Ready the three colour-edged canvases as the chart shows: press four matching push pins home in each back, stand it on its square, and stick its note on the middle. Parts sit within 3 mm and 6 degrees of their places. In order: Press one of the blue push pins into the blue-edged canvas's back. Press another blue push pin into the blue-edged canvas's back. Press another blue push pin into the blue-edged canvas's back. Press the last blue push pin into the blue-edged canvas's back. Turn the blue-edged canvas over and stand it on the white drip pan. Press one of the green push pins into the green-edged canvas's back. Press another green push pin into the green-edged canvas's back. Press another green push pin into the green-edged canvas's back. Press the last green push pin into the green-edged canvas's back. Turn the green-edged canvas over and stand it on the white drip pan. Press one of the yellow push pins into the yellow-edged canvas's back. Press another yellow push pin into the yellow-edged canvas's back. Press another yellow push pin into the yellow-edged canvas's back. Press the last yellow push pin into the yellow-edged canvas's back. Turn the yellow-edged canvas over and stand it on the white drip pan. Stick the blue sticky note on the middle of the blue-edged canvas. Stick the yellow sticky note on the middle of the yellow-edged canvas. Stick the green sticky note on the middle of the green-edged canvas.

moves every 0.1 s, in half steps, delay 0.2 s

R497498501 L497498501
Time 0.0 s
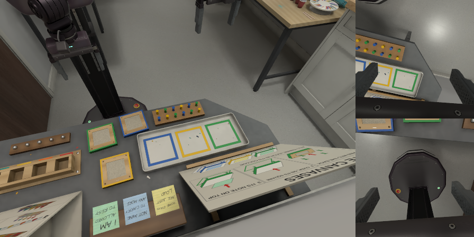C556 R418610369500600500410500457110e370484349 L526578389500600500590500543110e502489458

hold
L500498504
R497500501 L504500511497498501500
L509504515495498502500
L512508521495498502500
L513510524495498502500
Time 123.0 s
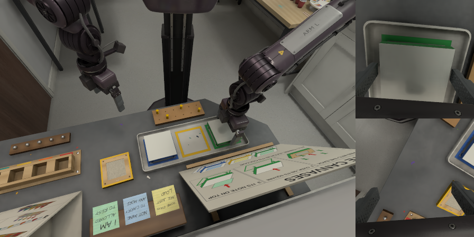C556 R442616344500600500578500437110e381528381 L545649337500600500528500404110e601542367

R518512508500508500460e515494482
R535526516500516500460e526494468 L499494502e499496497
R551538523500524500500e535508457 L502476501e503484499
R562546528500530500460e544520452 L501456503e509476504
R566552530500532500460 L506440507500496500500e516472509
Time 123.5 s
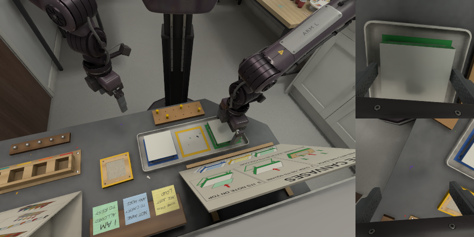C556 R446619346500600500573500432096e384527378 L545649337500600500528500404110e601542367

R566550530500532500460 L514430513500490500500e521470516
R566550530500534500460 L526424521500484500500e533464528
R566550530498534499500 L535424529500478500500
R564548529498530499500 L538428533500476500500
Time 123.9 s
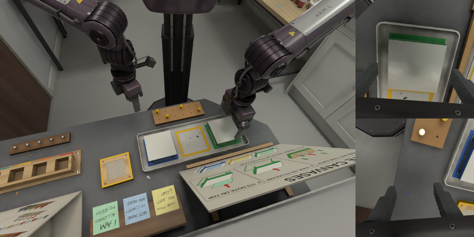C556 R460630351500600500555500416049e394533367 L546637338500600500531500405110e605536370

R556542526500528500500 L537434530500478500500e530460540
R542532519500522500500 L529450524502484501500e521454531
R527522512500514500500 L519466517503490499500e508466517
R512512508501508498500 L507482510501494498500e500484504
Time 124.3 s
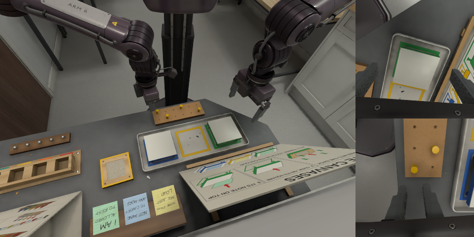C556 R474641357499600500533500406023e407542359 L555621344500600499547499412110e614528380

Le500492500
R497500501498500499500
R499498502
hold
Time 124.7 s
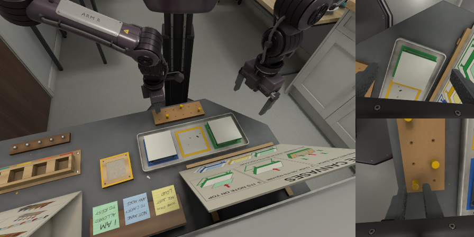C556 R478645358500600501526501403023e411545357 L557616346500600499551500414110e616523383

R499502502
R497516501
R497532501
R500532500
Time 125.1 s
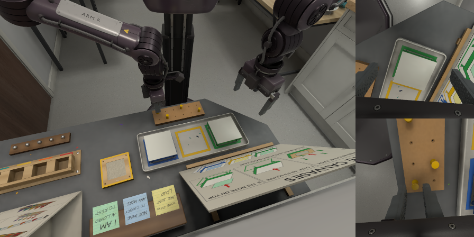C556 R478645358500600500526500404023e411545357 L557616346500600500551500414110e616523383

R500526500
R499514502
hold
hold
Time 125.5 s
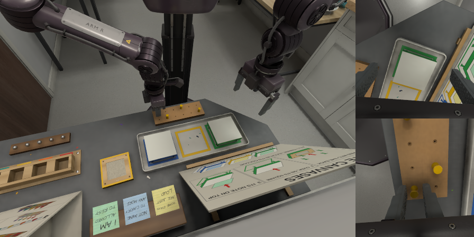C556 R478651358500600500526500404023e412549357 L557616346500600500551500414110e616523383

R497498503500498500477
hold
R499500502500500500500
hold
hold
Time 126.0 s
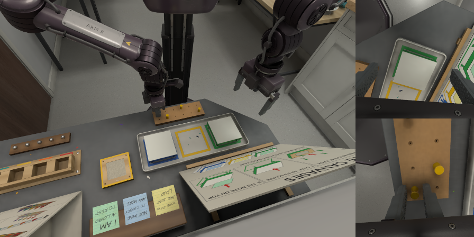C556 R478652358500600500527500404023e412549358 L557616346500600500551500414110e616523383

hold
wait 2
R499496502
R499480502
R499466502
